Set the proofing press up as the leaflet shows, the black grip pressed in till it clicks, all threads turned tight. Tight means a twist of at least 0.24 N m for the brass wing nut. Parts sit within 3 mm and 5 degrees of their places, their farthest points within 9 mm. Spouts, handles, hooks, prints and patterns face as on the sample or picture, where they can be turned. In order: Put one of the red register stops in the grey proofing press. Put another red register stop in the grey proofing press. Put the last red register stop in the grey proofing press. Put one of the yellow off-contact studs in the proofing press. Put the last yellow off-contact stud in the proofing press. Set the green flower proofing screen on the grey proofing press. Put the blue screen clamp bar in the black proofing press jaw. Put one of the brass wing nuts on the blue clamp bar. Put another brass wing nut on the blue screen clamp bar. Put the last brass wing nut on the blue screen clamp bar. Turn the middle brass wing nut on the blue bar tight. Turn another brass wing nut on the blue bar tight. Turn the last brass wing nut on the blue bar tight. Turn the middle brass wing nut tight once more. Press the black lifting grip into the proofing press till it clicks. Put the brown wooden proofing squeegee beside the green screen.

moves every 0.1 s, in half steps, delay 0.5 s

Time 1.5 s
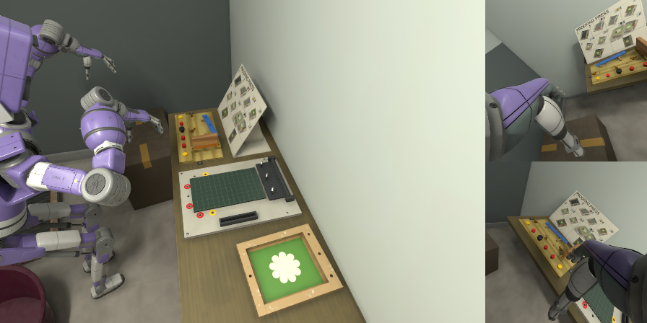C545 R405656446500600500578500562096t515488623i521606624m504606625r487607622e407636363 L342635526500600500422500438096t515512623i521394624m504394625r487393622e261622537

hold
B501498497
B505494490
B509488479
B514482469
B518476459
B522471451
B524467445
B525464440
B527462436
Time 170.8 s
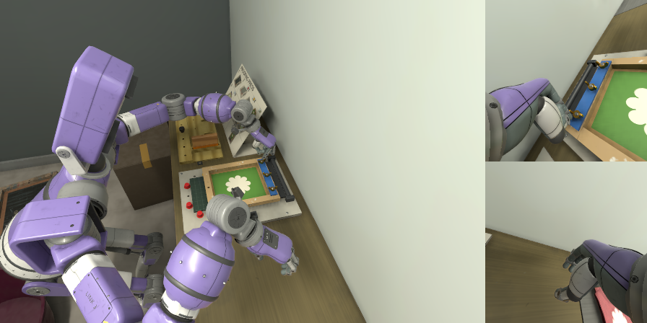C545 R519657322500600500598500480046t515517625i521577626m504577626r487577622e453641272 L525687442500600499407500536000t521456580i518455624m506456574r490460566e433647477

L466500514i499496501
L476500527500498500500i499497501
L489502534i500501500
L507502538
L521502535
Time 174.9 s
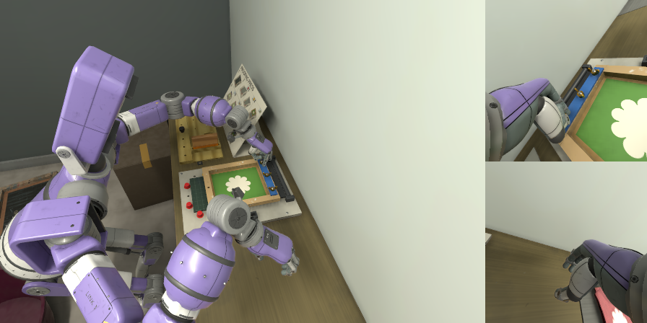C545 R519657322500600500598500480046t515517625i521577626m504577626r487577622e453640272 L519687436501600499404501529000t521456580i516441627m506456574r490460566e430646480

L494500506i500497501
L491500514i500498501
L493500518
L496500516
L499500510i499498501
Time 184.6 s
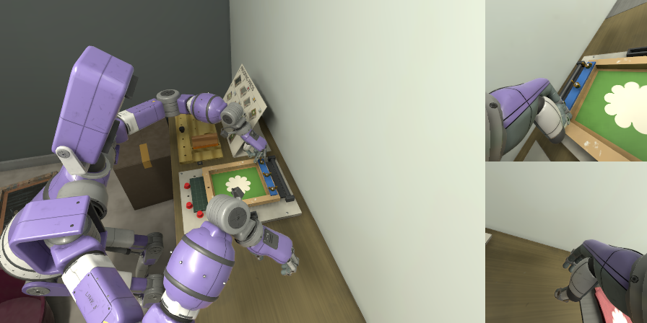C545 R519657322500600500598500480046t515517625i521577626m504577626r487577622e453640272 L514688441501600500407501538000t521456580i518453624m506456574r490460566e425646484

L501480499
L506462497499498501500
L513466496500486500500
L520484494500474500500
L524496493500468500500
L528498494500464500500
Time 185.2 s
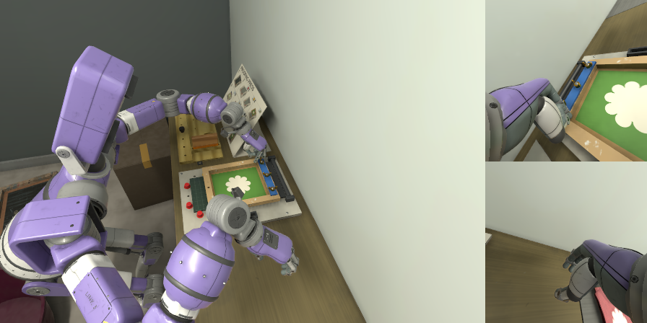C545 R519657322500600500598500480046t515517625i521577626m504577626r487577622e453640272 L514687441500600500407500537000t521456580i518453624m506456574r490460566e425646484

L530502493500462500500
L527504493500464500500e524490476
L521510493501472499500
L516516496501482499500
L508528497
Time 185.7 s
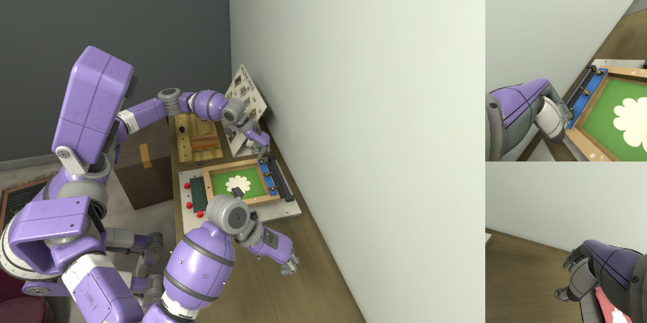C545 R519657322500600500598500480046t515517625i521577626m504577626r487577622e453640272 L519682440500600499401500516000t521456580i518453624m506456574r490460566e430643480

L501532499
L492520497500500500500
L484508496
L480500494
L480500494
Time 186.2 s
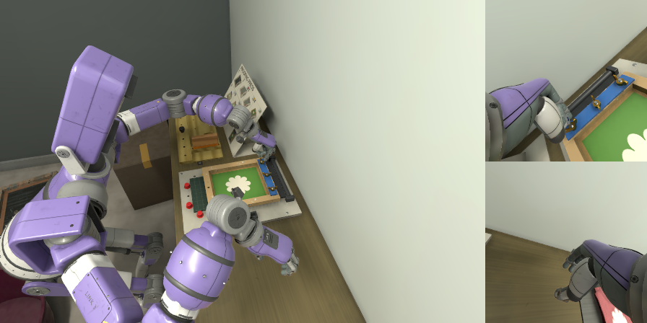C545 R519657322500600500598500480046t515517625i521577626m504577626r487577622e453640272 L524684438500600500400500495000t521456580i518453624m506456574r490460566e434643475

L482500496i500503499
L483502497
L482502499i500506498
L482502499
L480502500
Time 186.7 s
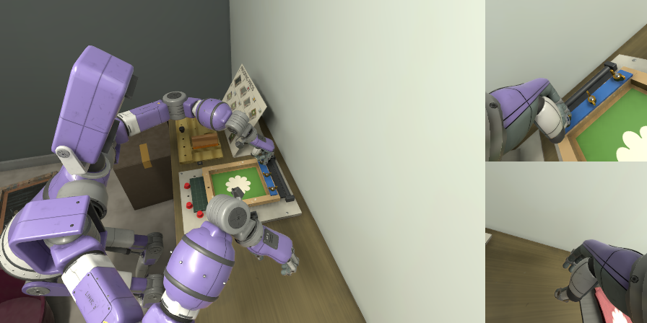C545 R519657322500600500598500480046t515517625i521577626m504577626r487577622e453640272 L521688437501600500400501494000t521456580i517449626m506456574r490460566e433644477

L480502503i502512497
L480504503i502514496
L482504504i503517495
L483504506i503521494
L486504506i504526493
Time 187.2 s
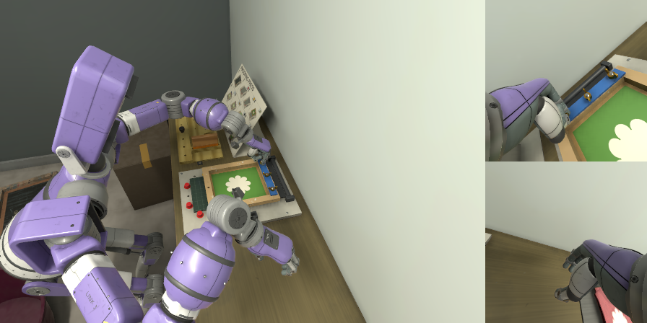C545 R519657322500600500598500480046t515517625i521577626m504577626r487577622e453640272 L518687437501600500400501494000t521456580i515442627m506456574r490460566e431645479

L487504504i504528492
Li504531491
Li503531490
Li502531490
L486504503i502532489
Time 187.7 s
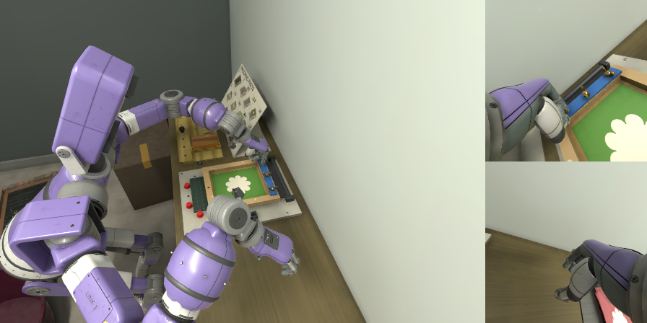C545 R519657322500600500598500480046t515517625i521577626m504577626r487577622e453640272 L516687437502600499400502495000t521456580i515434628m506456574r490460566e429645480

Li506533488
L486504508i507534488
Li507535487
hold
L484504507
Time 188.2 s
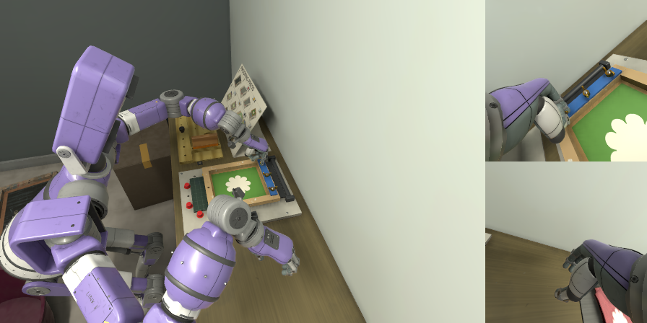C545 R519657322499600500598501480046t515517625i521577626m504577626r487577622e453640272 L516687436502600499400502495000t521456580i515437628m506456574r490460566e429645480

L483504508i507534486
L480504520e489492511
L479504530i507534486
L479504530i507535485
Li507535485
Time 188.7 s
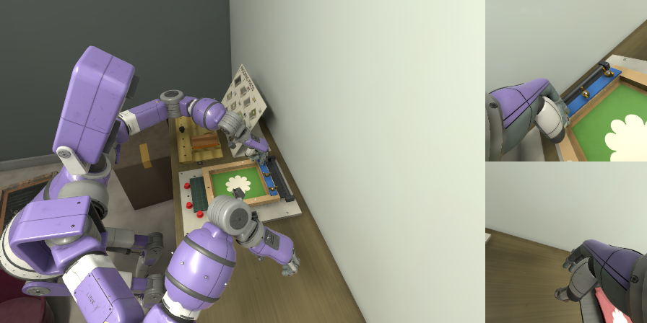C545 R519657322499600500598501480046t515517625i521577626m504577626r487577622e453640272 L517687436502600499400502495000t521456580i515440627m506456574r490460566e429645480

hold
Li507536484
hold
L482504527
L486504525i508537484
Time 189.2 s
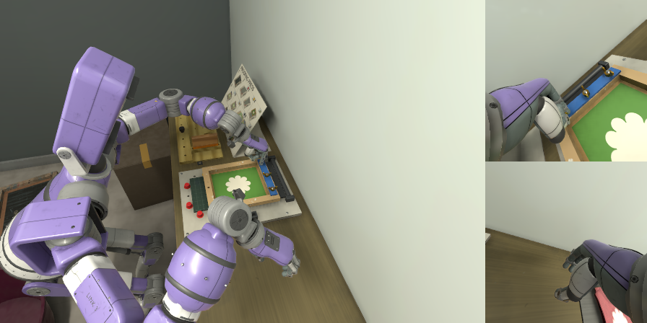C545 R519657321499600500598501480046t515517625i521577626m504577626r487577622e453640272 L516687437502600498400502497000t521456580i516439628m506456574r490460566e428644481

L500504517
L517504506
L521502501
L518494496i509531484
L509476494501498501500i508525485
L501464496501496501500i508522485
L504470496500484500500i502505497
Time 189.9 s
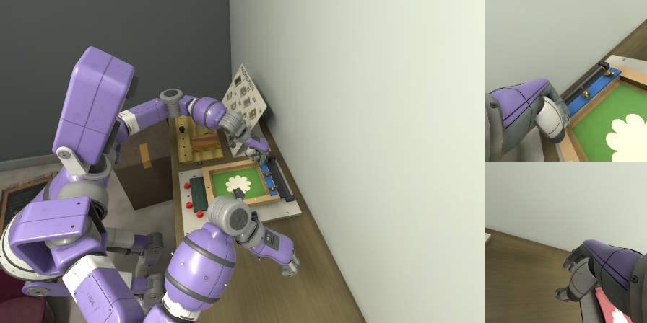C545 R519657322499600500598501481046t515517625i521577626m504577626r487577622e453640272 L518687437501600499400501496000t521456580i516448626m506456574r490460566e430644479

L509486492500472500500i498493504
L509496489500466500500i498490506
L507498487500464500500i498492504
L507500487500462500500i499495502e524488470
L507500487500462500500i499496502
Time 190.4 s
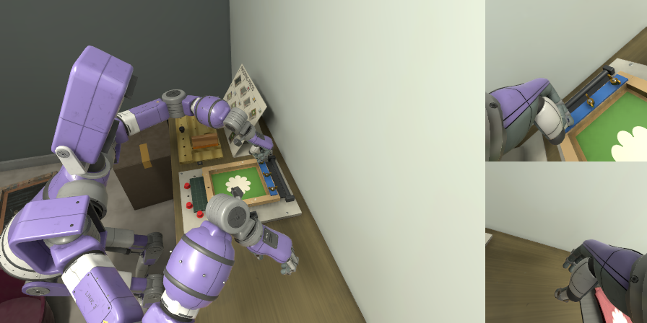C545 R519656322500600500598500481046t515517625i521577626m504577626r487577622e453640272 L521682436500600499401500490000t521458581i520469616m506456574r490460566e434642476

L507500487501462499500i499495502
L507500487501462501500
L509500486501462501500i499497501
L509500486500462500500i500498501
L507500487500462500500
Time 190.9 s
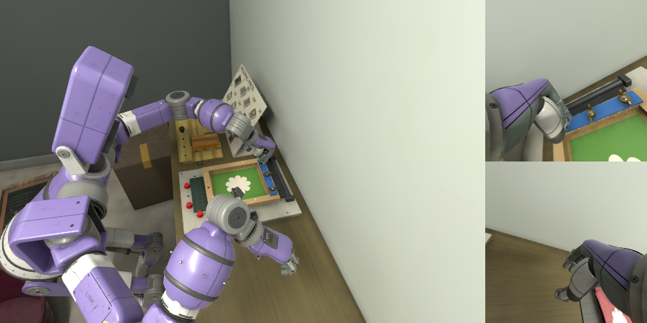C545 R519657322500600500598500480046t515517625i521577626m504577626r487577622e453641272 L523682433500600499409500459000t521456580i518457623m506456574r490460566e440640469

L507500487500462500500
L509500486500464500500
L509500486500464500500
L507500487501464501500e519492445
L506500489501466501500e516490448
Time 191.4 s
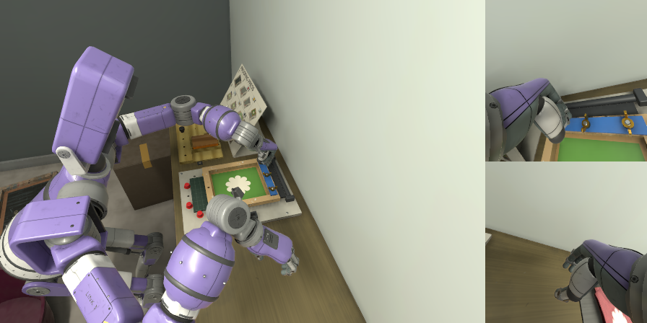C545 R519657322500600500598500480046t515517625i521577626m504577626r487577622e453641272 L525682429500600499429499430000t521456580i517452625m506456574r490460566e447639458

L504498490501472499500
L503502492500482500500
L503500497500492500500
hold
hold
